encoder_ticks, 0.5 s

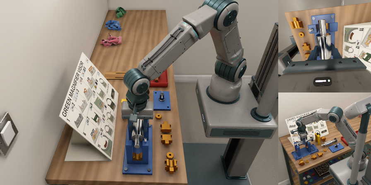R joints -48 29 -14 96 8 56 -59, 472 321 1004, 0 0 -100, 100 0 0, 44. Torso joints 525. Base. Camera 431 913 1684, 4 -76 -65, -100 -4 -2
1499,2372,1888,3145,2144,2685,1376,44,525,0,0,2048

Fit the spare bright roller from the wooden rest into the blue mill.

1510,2430,1906,3187,2153,2583,1368,34,526,0,0,2048
